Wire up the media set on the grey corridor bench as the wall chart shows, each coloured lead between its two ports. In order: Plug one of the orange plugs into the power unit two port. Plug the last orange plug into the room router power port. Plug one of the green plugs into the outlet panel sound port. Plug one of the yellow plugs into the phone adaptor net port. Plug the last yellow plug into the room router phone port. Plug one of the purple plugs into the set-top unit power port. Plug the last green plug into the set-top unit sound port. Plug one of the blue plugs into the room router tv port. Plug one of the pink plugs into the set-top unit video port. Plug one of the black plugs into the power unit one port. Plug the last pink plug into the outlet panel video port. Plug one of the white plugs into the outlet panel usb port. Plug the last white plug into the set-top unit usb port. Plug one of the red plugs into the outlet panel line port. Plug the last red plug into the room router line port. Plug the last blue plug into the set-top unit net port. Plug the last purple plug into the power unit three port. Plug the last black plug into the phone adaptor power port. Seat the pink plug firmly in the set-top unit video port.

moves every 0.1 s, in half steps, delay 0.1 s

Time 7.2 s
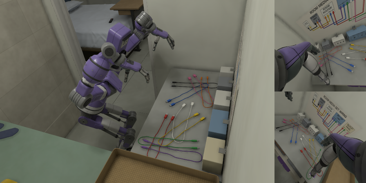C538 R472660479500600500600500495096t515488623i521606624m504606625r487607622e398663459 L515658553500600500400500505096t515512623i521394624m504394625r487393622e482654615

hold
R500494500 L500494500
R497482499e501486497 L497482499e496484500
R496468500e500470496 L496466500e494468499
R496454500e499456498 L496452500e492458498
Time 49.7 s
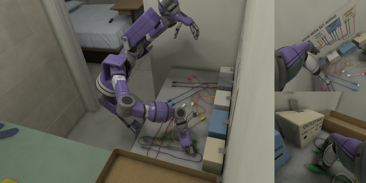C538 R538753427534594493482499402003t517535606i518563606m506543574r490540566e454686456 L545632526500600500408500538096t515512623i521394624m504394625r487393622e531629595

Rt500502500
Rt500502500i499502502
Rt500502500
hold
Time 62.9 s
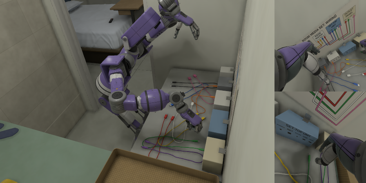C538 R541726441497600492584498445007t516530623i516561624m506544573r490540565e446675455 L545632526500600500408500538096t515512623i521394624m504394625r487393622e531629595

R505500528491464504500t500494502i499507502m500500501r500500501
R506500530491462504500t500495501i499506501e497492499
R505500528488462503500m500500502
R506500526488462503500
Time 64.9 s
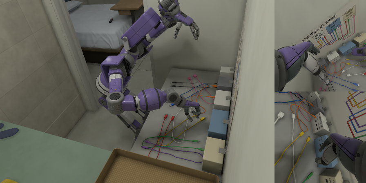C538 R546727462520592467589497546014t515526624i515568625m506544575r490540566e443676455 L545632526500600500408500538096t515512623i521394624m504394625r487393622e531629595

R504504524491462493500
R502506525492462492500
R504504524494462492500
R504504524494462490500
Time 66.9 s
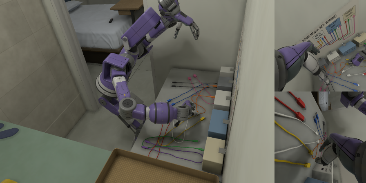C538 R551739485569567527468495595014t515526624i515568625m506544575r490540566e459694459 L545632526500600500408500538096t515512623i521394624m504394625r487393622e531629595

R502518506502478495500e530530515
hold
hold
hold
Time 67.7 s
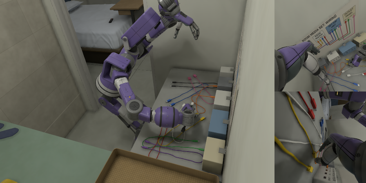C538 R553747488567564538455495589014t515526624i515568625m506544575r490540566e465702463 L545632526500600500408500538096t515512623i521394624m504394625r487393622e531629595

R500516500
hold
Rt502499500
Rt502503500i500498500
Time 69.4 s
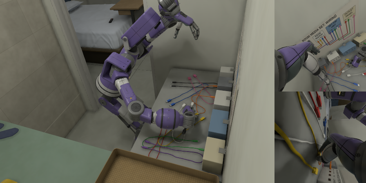C538 R553749489567564538455495589002t513534624i516559625m506544572r490540563e465703463 L545632526500600500408500538096t515512623i521394624m504394625r487393622e531629595

R500484500m500500497r500500497
R502466499t502511497i502489496m500500497
R500454500t501507499i501493498m500500497r500500497
R500448500t501506499i501494498m500500497
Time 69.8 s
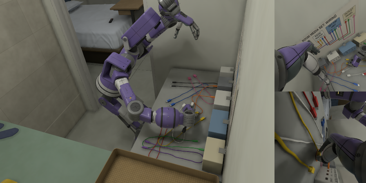C538 R553744489567564537455495589003t514533624i516559625m506544568r490540560e464701462 L545632526500600500408500538096t515512623i521394624m504394625r487393622e531629595

R500450500m500500497r500501498
R500468500
R500488500r500501500
hold
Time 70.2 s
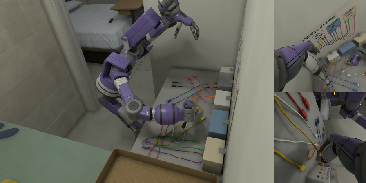C538 R553737489567564537455495589003t514533625i516559625m507544565r490541558e463699461 L545632526500600500408500538096t515512623i521394624m504394625r487393622e531629595

hold
R502472499500504500500t502509497i501493498m500500501e495482493
R502440499500508500500t502510497i501492497m500500499r500501499
R504416500500510500500t501511497i501490497m500501498r500501498
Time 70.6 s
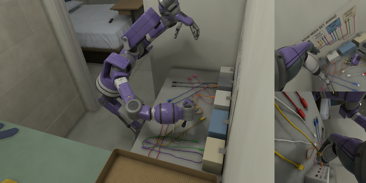C538 R553731488568564536457495590003t514534624i516559626m507544566r490542559e462695460 L546632526500600500408500538096t515512623i521394624m504394625r487393622e531629595

R504408500500510500500t501509497i501491497
R504402500500512500500r500501498
R504402500500512500500m500500499e490456491
R505400502500512500500
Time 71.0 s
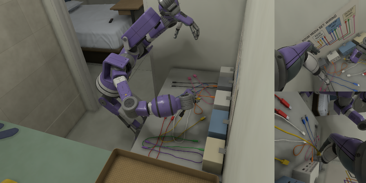C538 R554711488571564530465495594003t514534624i516559625m507545563r490543556e460688458 L545632526500600500408500538096t515512623i521394624m504394625r487393622e531629595

R506402504500512500500
R508400508500512500500
R507404512500512500500
R509402520500512500500e510460502
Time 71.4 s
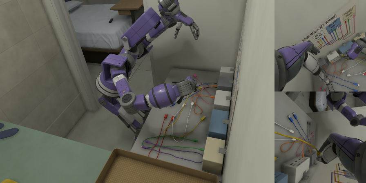C538 R556691490573565523473495596003t514534624i516559625m507545563r490543556e461681458 L545632526500600500408500538096t515512623i521394624m504394625r487393622e531629595

R512408528499512498500e512454504
R516414543499512498500
R518426559500512500500t502511497i502490497
R520444574500512500500t501510497i501491497
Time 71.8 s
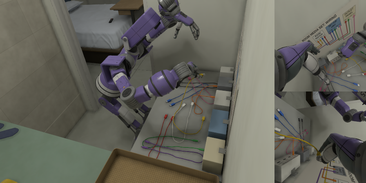C538 R559673498574565516482496598003t514534624i516559625m507545563r490543556e465672459 L545632526500600500408500538096t515512623i521394624m504394625r487393622e531629595

R521460587500512500500
R522480595500512500500i501490497e525476513
R522494599501512497500e528478514
R521506597501512497500t502513496i502488496e528480516
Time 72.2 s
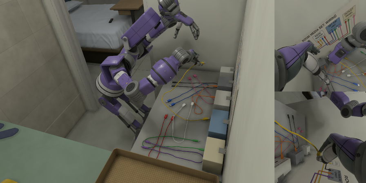C538 R563668517576565509491496600003t513534624i516559626m507545563r490543556e471667462 L545632526500600500408500538096t515512623i521394624m504394625r487393622e531629595

R521514595500512500500t502515496i502486495e535480520
R521520597500512500500t503516495i503484494e539478525
R522522595499512498500t503518494i503482493e540474529
R522532593499512498500t503520493i504480492e542474532
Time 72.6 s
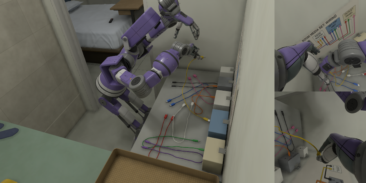C538 R568671536576565502500496600003t513534624i516559625m507545563r490543556e479662467 L545632526500600500408500538096t515512623i521394624m504394625r487393622e531629595

R521536591500512500500
R520542589500512500500
R521546587500512500500
R521550582499512498500
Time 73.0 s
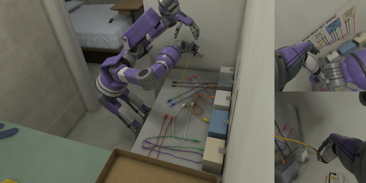C538 R572680555576565495509497600001t511535624i520558626m507545563r490543556e489657476 L545632526500600500408500538096t515512623i521394624m504394625r487393622e531629595

R521554580499512498500t507519493
R522560578500512500500
R528564571500512500500e555522559
R532570567502512499500
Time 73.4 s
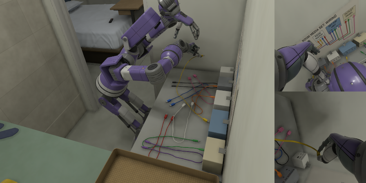C538 R577691570575565489517497599001t512536624i520558626m507545563r490543556e501660488 L545632526500600500408500538096t515512623i521394624m504394625r487393622e531629595

R536574559500514500500t508519493
R540580544500514500500
R545586531499512498500
R550588511499512498500
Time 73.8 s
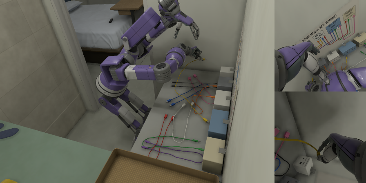C538 R585707580574565482526497597001t513535624i520558626m507545563r490543556e510671499 L545632526500600500408500538096t515512623i521394624m504394625r487393622e531629595

R551586498500514500500t508519493
R553586486500514500500e512554530
R554584484499512498500
R552578480497510499500
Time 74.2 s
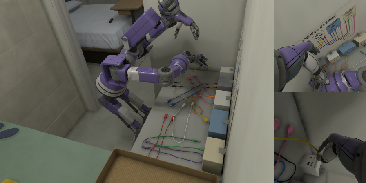C538 R596724579573564476534497594002t515535624i520558626m507545563r490543556e513682506 L545632526500600500408500538096t515512623i521394624m504394625r487393622e531629595

R549572482498510501500
R541556483
R529542486
R517524489
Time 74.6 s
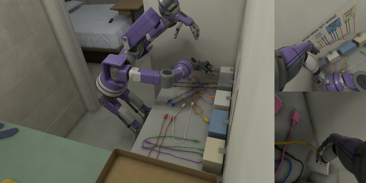C538 R604737576571565472538498592002t516535624i520558626m507545563r490543556e514690512 L545632526500600500408500538096t515512623i521394624m504394625r487393622e531629595

Rt506514495i498486494
Rt503509498i497491497
Rt503509497
Rt500510497i500492497
